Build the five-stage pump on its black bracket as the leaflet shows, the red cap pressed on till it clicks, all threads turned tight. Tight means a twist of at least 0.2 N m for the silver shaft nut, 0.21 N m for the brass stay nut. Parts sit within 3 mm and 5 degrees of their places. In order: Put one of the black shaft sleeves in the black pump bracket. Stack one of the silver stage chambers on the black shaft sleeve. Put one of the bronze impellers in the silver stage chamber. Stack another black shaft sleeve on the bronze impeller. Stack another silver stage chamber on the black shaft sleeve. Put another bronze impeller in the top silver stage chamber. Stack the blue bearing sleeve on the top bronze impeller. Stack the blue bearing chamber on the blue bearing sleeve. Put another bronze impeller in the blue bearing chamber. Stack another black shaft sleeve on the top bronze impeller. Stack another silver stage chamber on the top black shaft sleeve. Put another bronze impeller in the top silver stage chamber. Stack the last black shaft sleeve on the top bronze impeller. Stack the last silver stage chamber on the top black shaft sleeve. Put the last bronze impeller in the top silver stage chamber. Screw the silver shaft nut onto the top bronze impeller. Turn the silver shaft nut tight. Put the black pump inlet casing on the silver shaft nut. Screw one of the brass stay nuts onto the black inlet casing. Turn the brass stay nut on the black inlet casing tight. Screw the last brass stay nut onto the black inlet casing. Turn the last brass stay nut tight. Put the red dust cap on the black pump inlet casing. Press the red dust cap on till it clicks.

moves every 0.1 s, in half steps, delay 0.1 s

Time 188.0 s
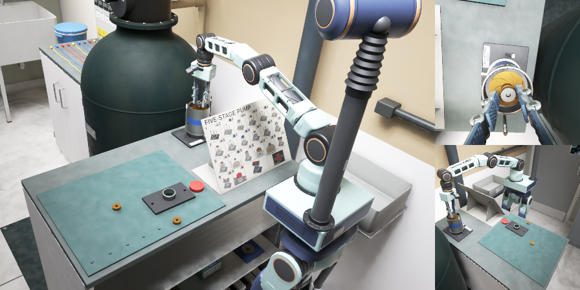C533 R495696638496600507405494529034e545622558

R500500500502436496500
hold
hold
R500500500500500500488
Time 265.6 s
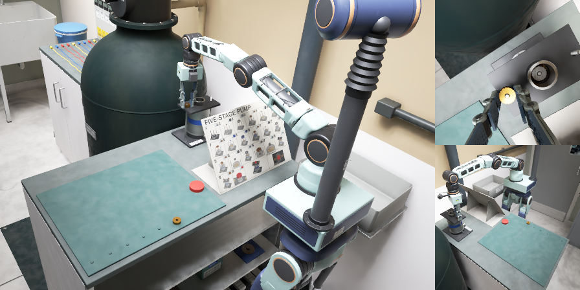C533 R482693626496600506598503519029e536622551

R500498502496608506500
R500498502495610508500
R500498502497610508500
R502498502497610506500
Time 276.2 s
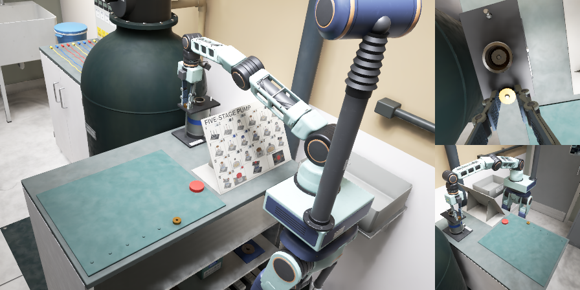C533 R482694627496600506568507427029e535623551

R500500500497586506500
R500500500496600506500
R500500500496600504500
R500500500496602506500
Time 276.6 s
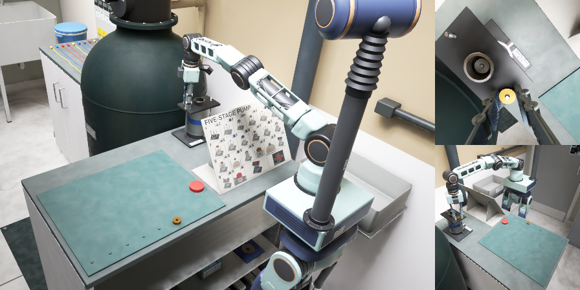C533 R482694626496600506504506400029e534623550

R500500500496594506500
R500500500498560504500
R500500500500520502500
hold
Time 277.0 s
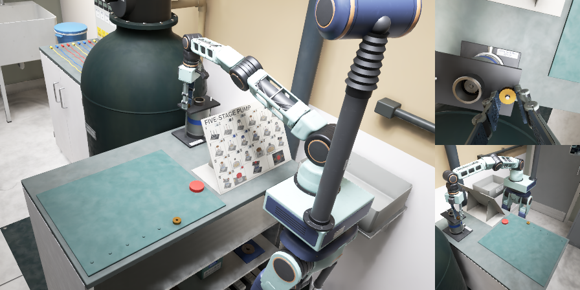C533 R482694626495600506460504408029e534623549

R500498502500500500500
hold
hold
R500498500500500500513
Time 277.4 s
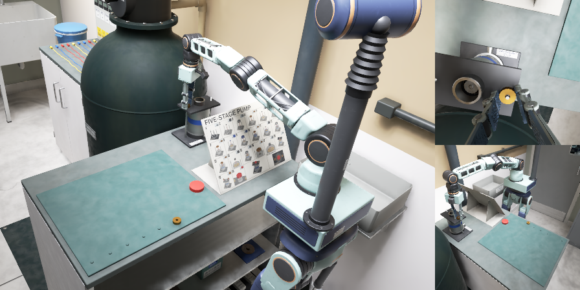C533 R482694626496600506460503408029e534623550

hold
hold
hold
hold
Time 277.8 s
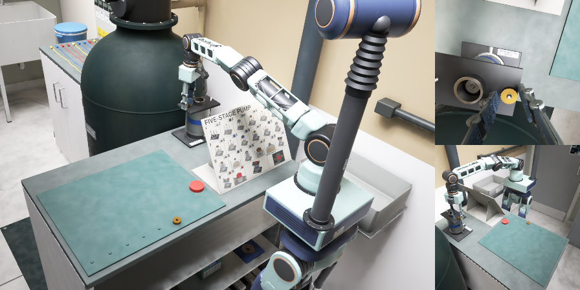C533 R482694627496600506460504408041e534623550

hold
R498498498
hold
R500502500
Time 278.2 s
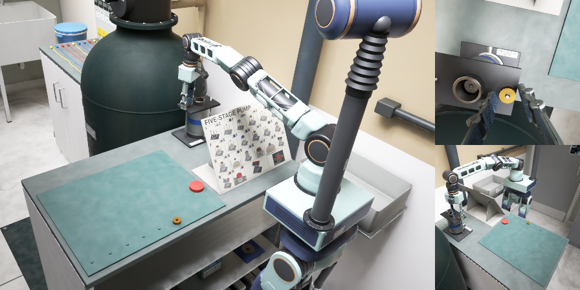C533 R482693626496600506460504408042e534623550

hold
hold
R500476500
R500454496500498500500
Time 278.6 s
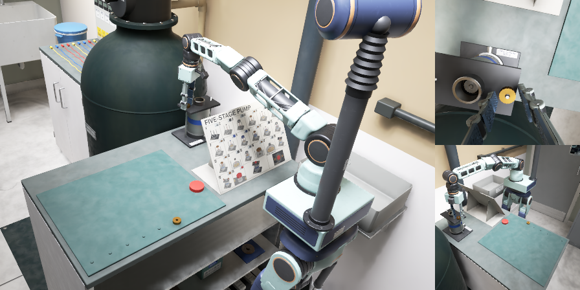C533 R481692626496600506460503408042e534623550

R500452480500490500500
R497464462500480500500e482444456
R493482443500470498500e477436440
R494498433498466496500
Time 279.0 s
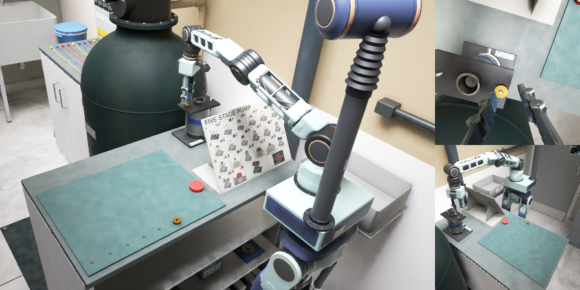C533 R481684619495600505474504404042e532612541

R494510427498464496500
R494514425498464498500
R494514423498464498500
R494514427500464496500
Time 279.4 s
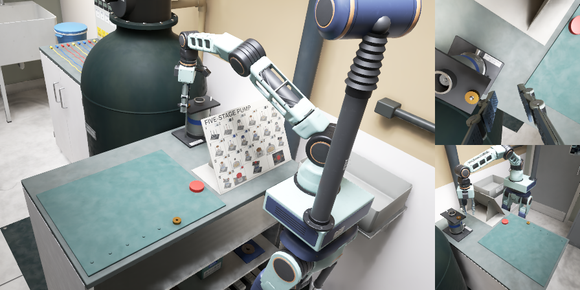C533 R480687602496600503501503400042e531600529

R496514433500464496500
R494514433498464496500
R495514435498464496500
R495514437500464498505
